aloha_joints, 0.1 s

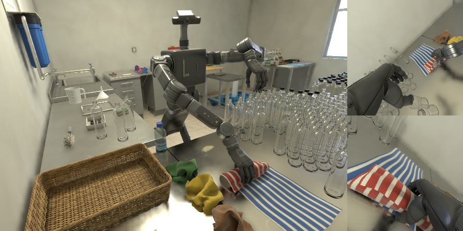R joints 73 19 -112 47 51 -31 68, 667 -194 19, 7 -1 -100, 99 -7 7, 51, tips 16 10 125, 21 77 126, 4 76 126, -13 76 122, -28 77 109. L joints 95 30 -78 103 65 -84 59, 505 53 363, 0 0 -100, -97 22 0, 46, tips 15 -16 125, 21 -77 125, 4 -78 126, -13 -78 122, -28 -80 109. Torso joints 363. Base. Camera 1052 -820 604, -77 52 -38, 57 82 -4
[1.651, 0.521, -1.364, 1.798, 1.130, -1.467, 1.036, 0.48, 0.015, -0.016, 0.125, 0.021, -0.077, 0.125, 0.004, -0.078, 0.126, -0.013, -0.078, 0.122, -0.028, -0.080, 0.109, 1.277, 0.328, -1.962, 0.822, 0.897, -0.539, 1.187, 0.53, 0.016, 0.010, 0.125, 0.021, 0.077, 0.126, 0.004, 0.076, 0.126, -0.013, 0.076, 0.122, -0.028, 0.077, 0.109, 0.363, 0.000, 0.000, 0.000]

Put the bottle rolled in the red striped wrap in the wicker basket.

[1.651, 0.522, -1.364, 1.800, 1.130, -1.467, 1.037, 0.48, 0.015, -0.017, 0.124, 0.021, -0.077, 0.125, 0.004, -0.077, 0.126, -0.013, -0.079, 0.122, -0.028, -0.080, 0.109, 1.279, 0.330, -1.962, 0.827, 0.895, -0.541, 1.190, 0.35, 0.017, 0.042, 0.118, 0.020, 0.060, 0.122, 0.004, 0.070, 0.123, -0.013, 0.071, 0.121, -0.027, 0.074, 0.109, 0.363, 0.000, 0.000, 0.000]
